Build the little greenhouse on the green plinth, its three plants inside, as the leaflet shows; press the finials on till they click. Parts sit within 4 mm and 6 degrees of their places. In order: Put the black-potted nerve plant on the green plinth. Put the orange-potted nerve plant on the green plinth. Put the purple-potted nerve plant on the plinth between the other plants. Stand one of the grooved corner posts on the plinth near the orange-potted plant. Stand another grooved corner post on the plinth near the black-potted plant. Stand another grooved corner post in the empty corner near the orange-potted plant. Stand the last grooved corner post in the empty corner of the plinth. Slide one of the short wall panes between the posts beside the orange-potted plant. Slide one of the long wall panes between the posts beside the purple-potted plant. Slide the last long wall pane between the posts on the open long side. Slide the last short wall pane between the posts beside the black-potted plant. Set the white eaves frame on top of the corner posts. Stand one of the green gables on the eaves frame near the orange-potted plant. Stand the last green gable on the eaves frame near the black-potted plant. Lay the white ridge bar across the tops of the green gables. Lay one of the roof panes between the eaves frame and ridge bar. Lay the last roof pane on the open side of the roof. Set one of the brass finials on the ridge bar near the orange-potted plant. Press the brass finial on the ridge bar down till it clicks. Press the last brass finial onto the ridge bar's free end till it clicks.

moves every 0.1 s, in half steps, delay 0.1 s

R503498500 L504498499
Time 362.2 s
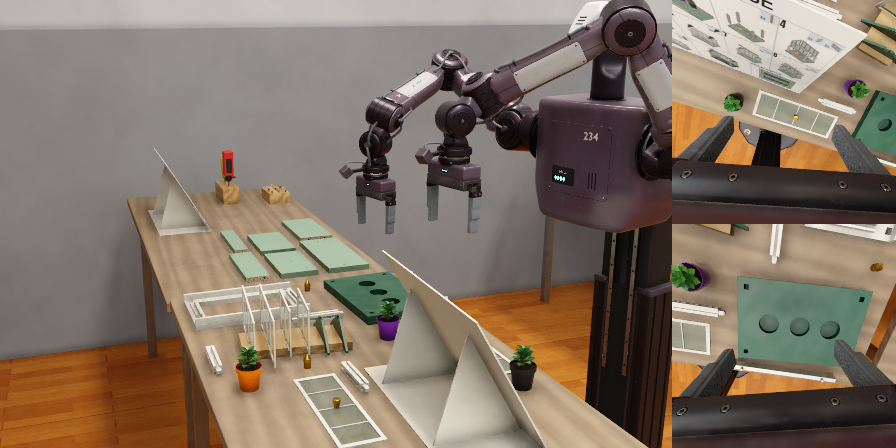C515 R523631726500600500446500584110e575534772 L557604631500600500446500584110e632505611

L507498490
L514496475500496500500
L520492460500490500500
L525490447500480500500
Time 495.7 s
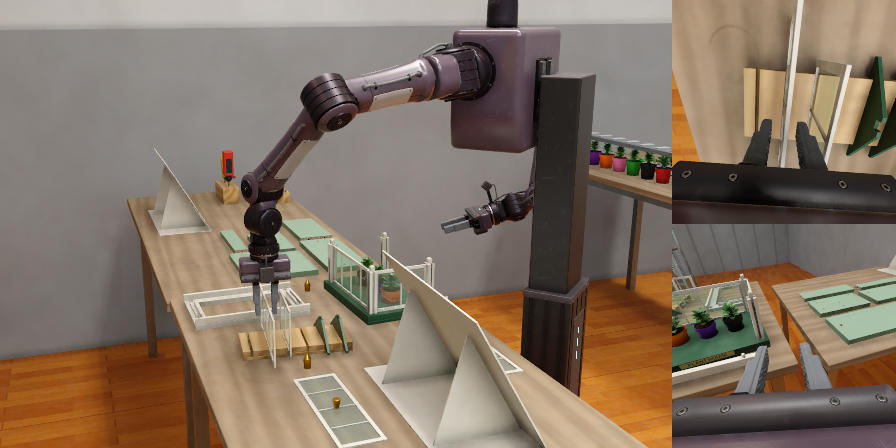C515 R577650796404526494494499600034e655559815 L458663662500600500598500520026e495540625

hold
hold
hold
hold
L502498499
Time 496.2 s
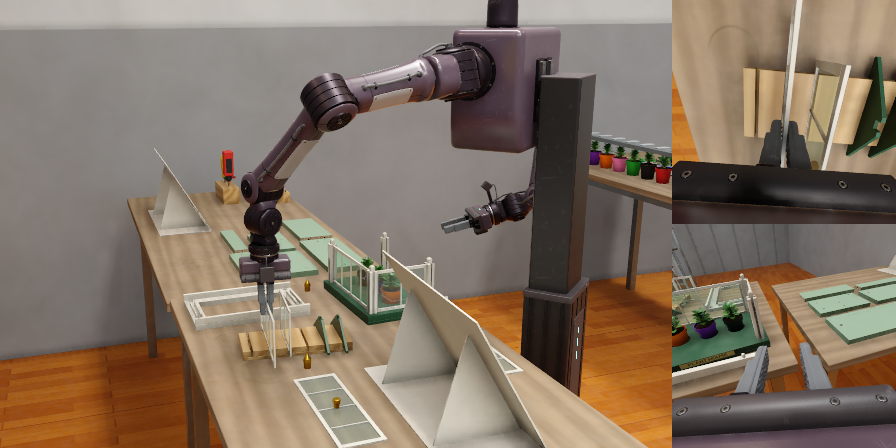C515 R577650796404526494494499600034e655559815 L458663662501600500598499520003e495540625

L502488499
L502474499
L502464499
L501454502
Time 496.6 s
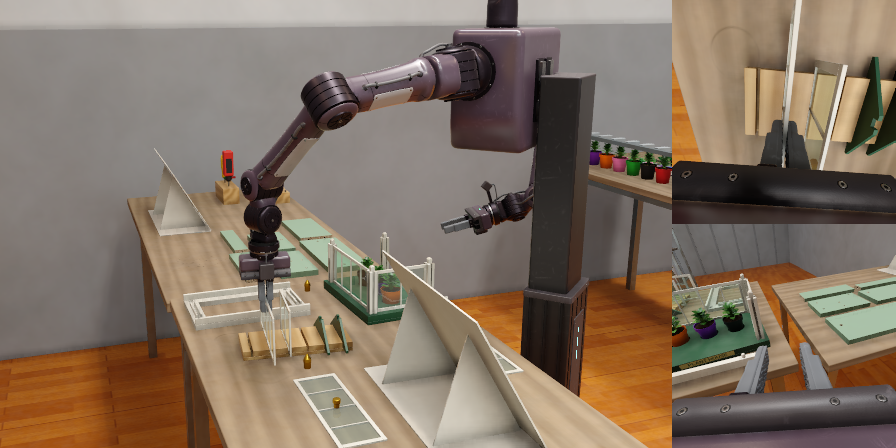C515 R577650796404526494494499600034e655559815 L458660662500600500598500520003e496539623

L501438512e503472490
L499424523
L502416540500498500500
L509412553500496500500
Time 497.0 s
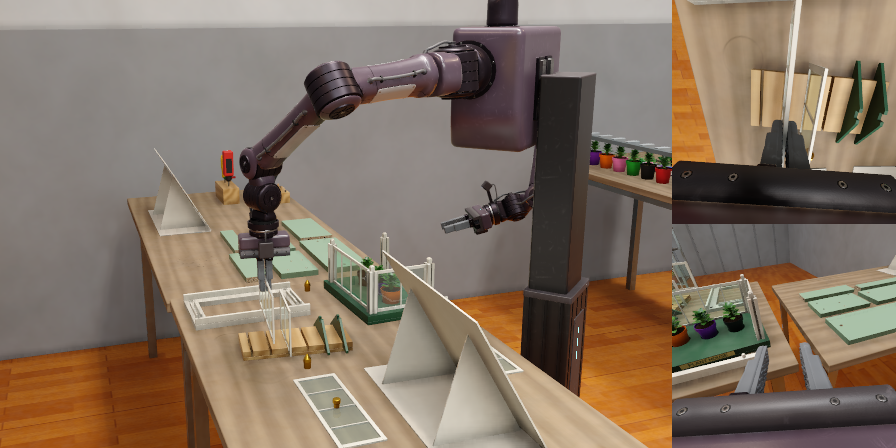C515 R577650796404526494494499600034e655559815 L457647664500600500598500520003e497533620

L519412563500496500500
L530418567500496500500
L541426569500496500500
L549436570499496498500e484478529
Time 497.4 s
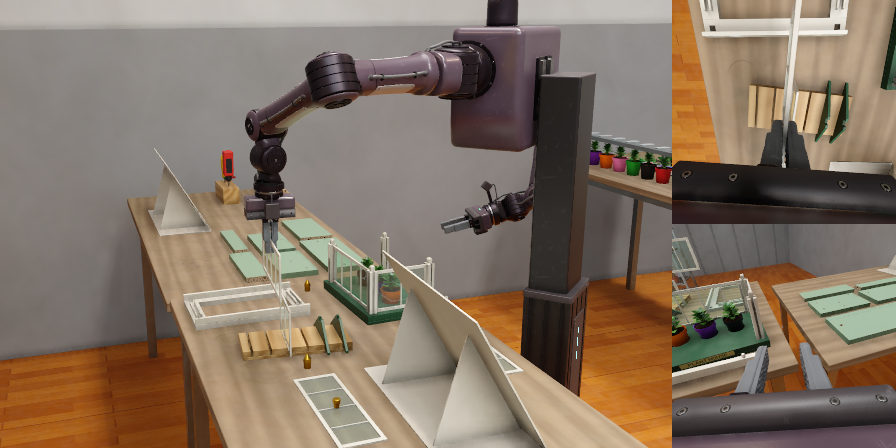C515 R577650796404526494494499600034e655559815 L462626680500600500597500524003e496528621

L559444570499496498500e481478534
L567448567500496500500e483474537
L576456566e482468540
L580464565502496499500e483462547
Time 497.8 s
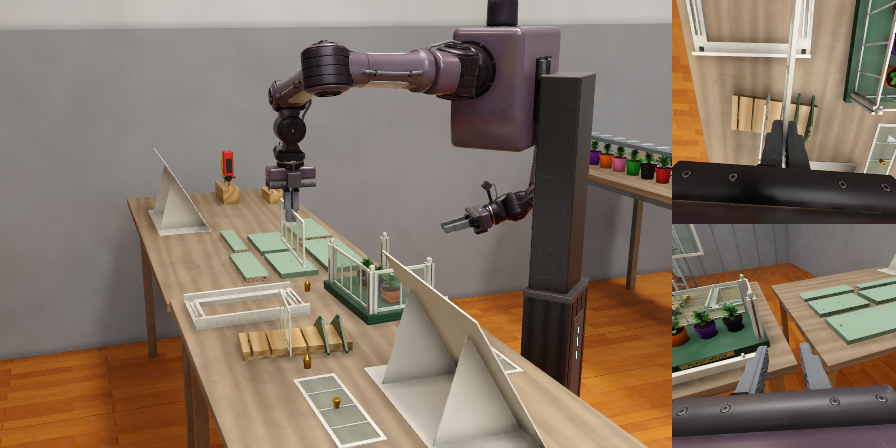C515 R577650796404526494494499600034e655559815 L476614695500600500596500527003e493521629

L584470563e484456559
L587474560500496500500e485460563
L590478558500496500500e485472568
L592484557502496499500e487480574
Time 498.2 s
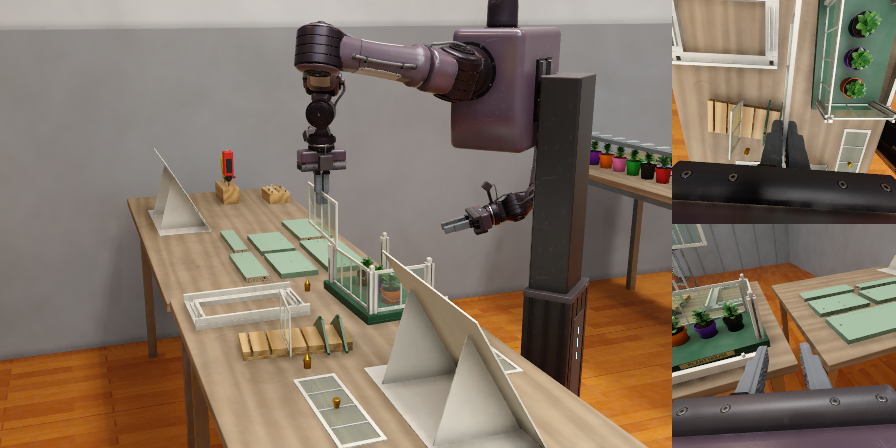C515 R577650796404526494494499600034e655559815 L492608708499600500596501529003e490514639

L592490557502496499500e493474588
L592496554500496500500e496476595
L592502554500496500500e498488596
L593506556502496499500e504502599
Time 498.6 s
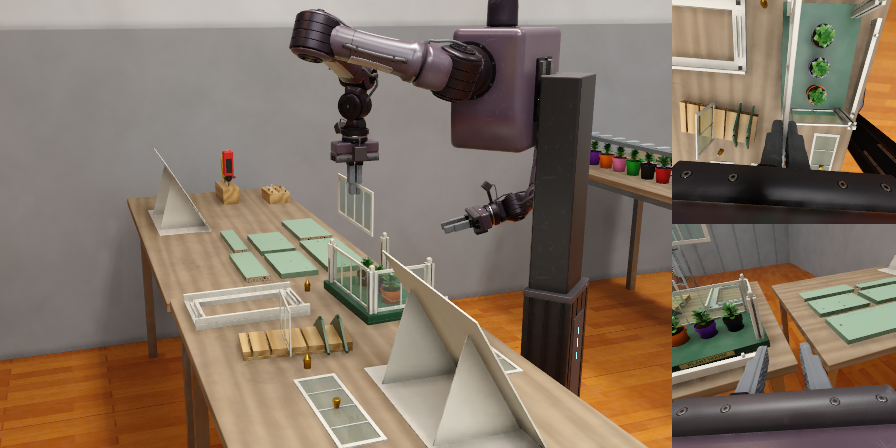C515 R577650796404526494494499600034e655559815 L512606721499600500595501532003e488509658

L592512557502496499500e510512604
L587518557502496499500e518516606
L579528556502496499500
L570536555500496500500
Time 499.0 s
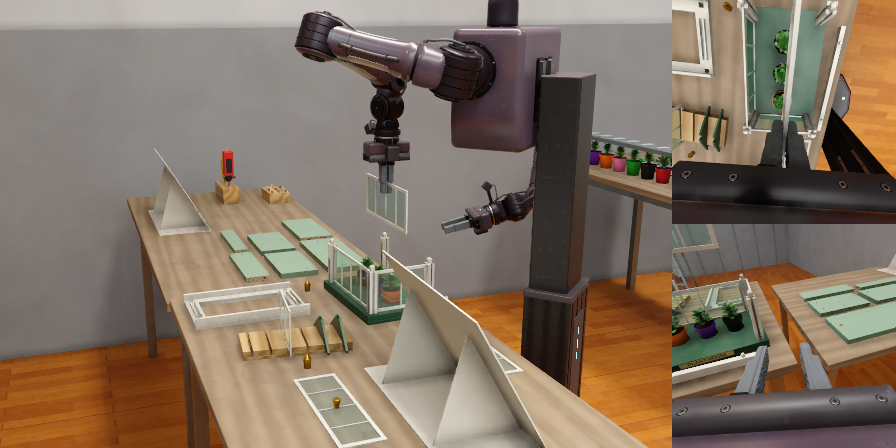C515 R577650796404526494494499600034e655559815 L533609734500600500594500535003e491510681

L552544546
L532546536502498499500
L514542519e510542527
L505536506
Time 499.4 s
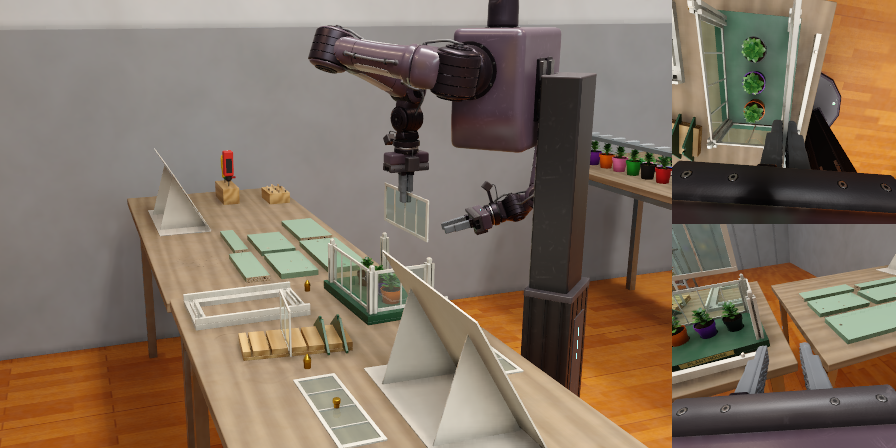C515 R578650796404526494494499600034e655559815 L545620746500600499593500537003e497521699

L500528500
L500520497
L500510497
hold
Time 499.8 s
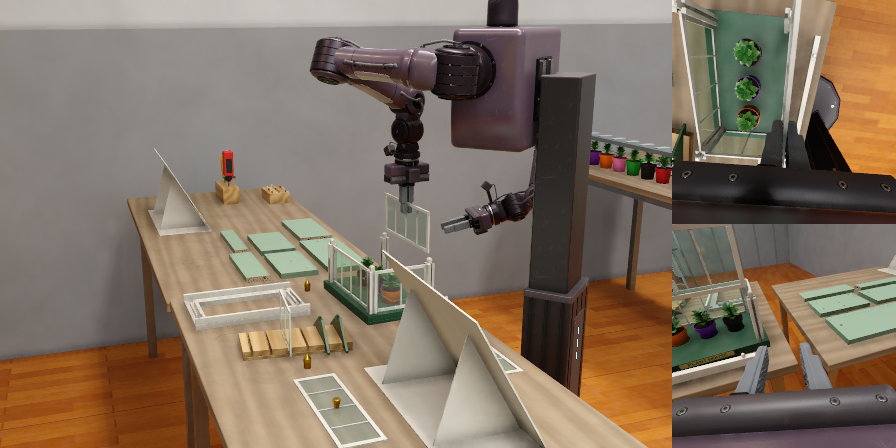C515 R577650796404526494494499600034e655559815 L545626746500600500593500537003e497524700

hold
hold
L501504494
L501510492
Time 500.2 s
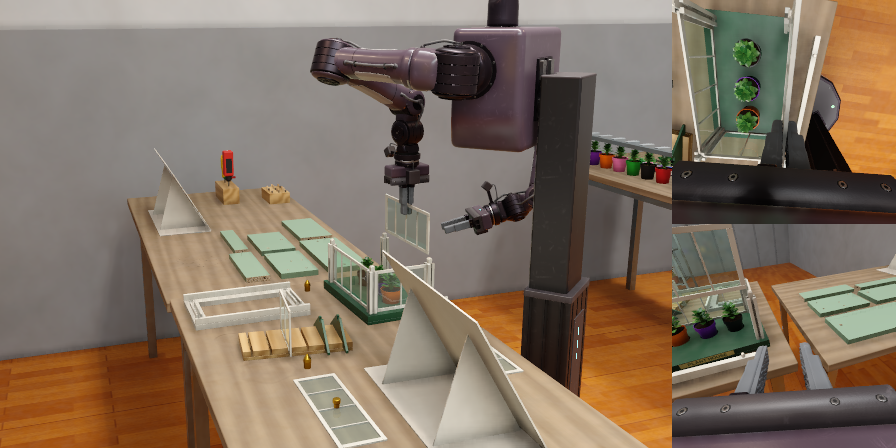C515 R577650796404526494494499600034e655559815 L545626746500600500593500537003e497525700

L501512494
L500512497
L500514497
L500514497
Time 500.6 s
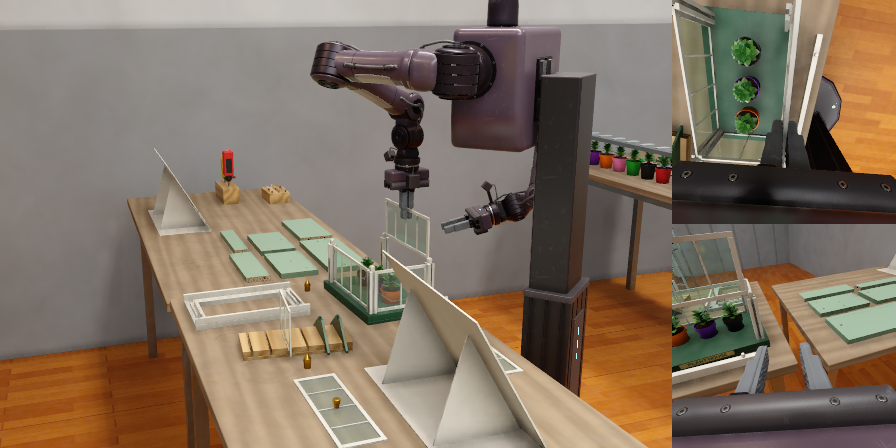C515 R577650796404526494494499600034e655559815 L545630746500600500593500537003e497527701

L502512496
L502510496
hold
hold
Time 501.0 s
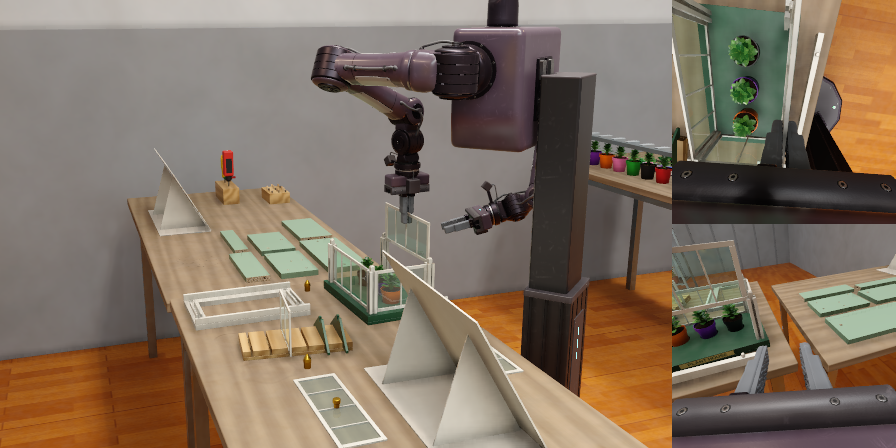C515 R577650796404526494494499600034e655559815 L545632746500600500593500537003e498528701

hold
L500516497
L500536497
L500546497
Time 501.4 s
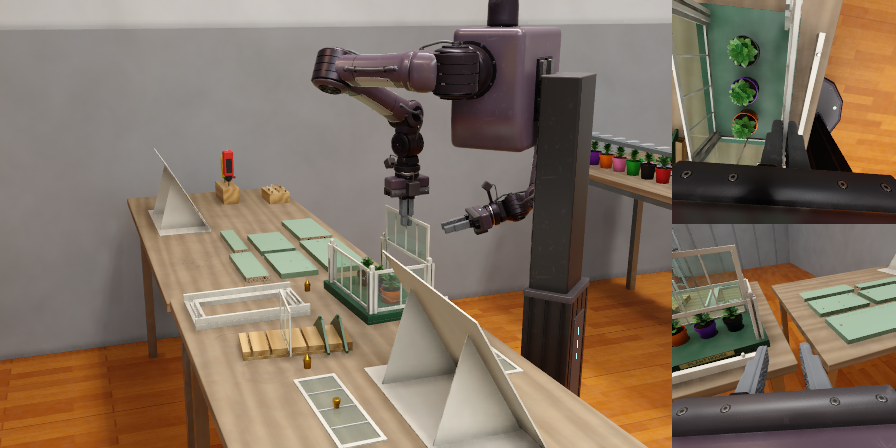C515 R577650796404526494494499600034e655559815 L545637746500600500593500537003e498531702

L500548497
L502550496e503546498
L499552496e506548498
L499550496e510540503
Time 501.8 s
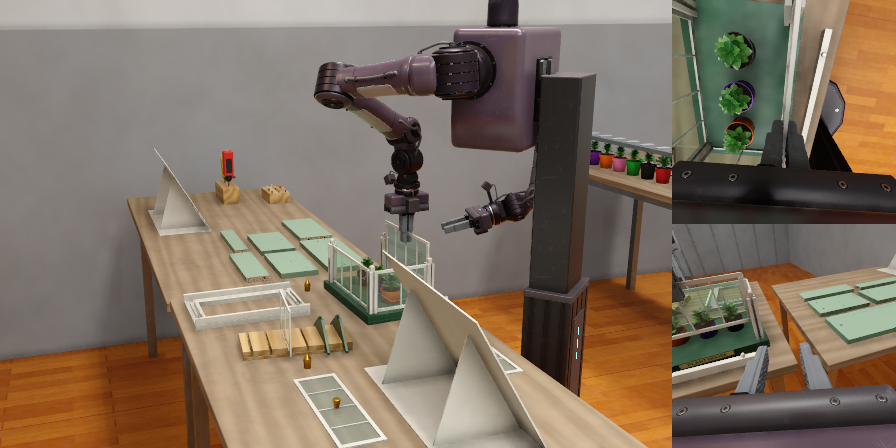C515 R577650796404526494494499600034e655559815 L545647746500600500593500537003e499538702

L500544497
L500536497
L502526499
L503518498
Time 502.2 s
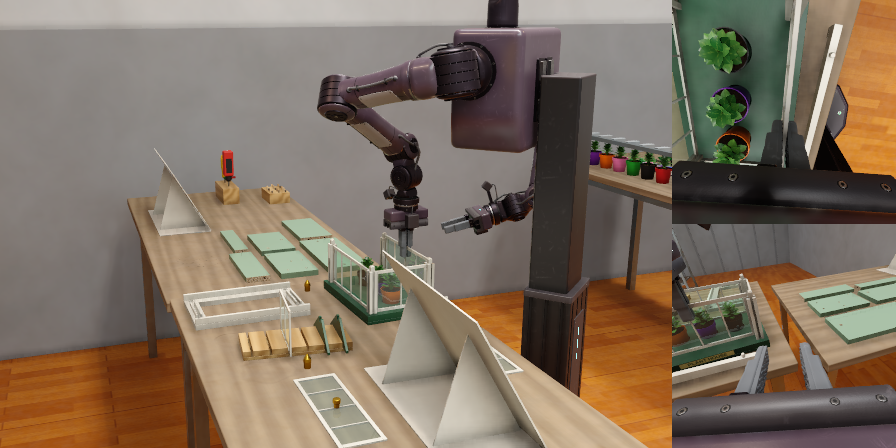C515 R577650796404526494494499600034e655559815 L545656746500600500593500537003e501545702

L500512497e503514498
L500506497e502514496
hold
hold
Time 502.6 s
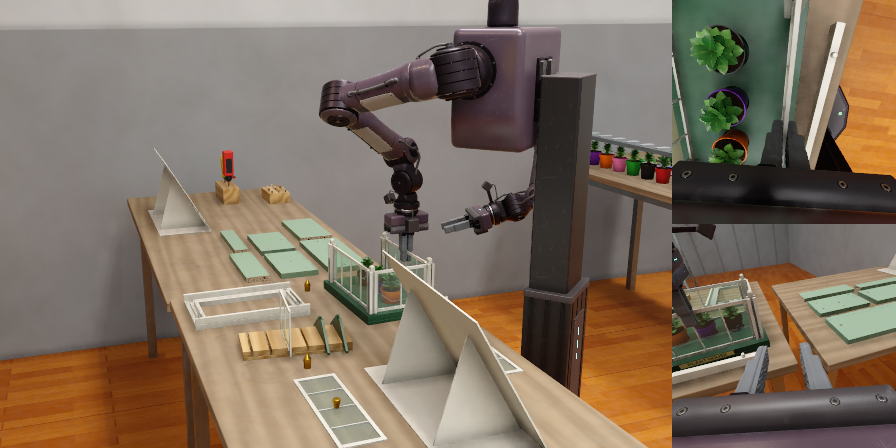C515 R577650796404526494494499600034e655559815 L545659746500600500593500537003e501548702

hold
L499500496500500500513
hold
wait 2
L500500497
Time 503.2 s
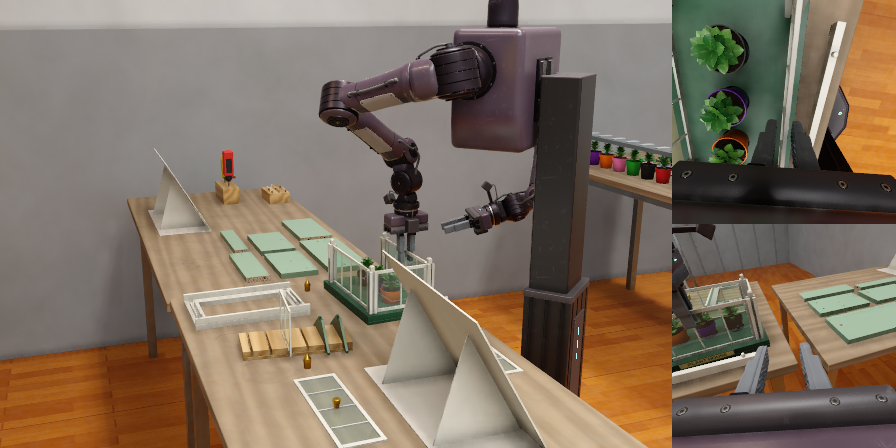C515 R577650796404526494494499600034e655559815 L545659746500600500593500537016e501549702

hold
L502490499
L502474499
L500460497
L500452497
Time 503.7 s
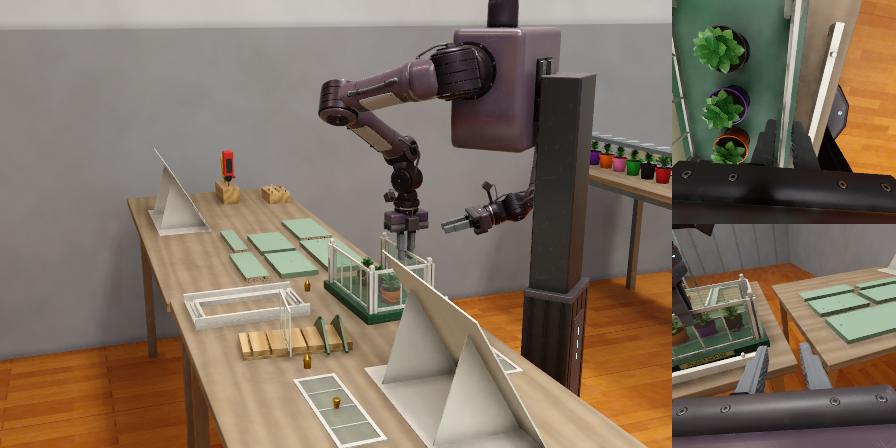C515 R577650796404526494494499600034e655559815 L545656746500600500593500537016e501547701

L492444489500500500503
L479434475e475456473
L462434459500500500506e466448453
L446444440e459448431
